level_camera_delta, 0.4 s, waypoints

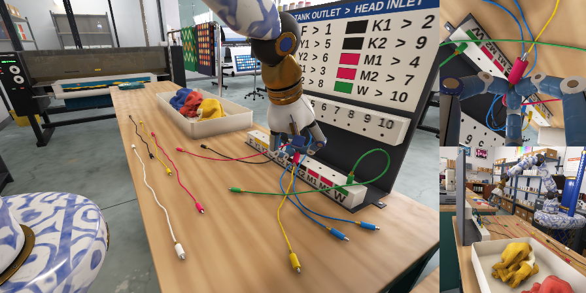R 167 227 430, 33 91 26, -78 11 61, 2, tips 0 -13 133, 10 6 131, -1 2 133. Base. Camera 1190, -1 44 90, 100 3 0

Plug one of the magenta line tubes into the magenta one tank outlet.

R571506560543542471498t500507496i494497496m508493493 B500500500
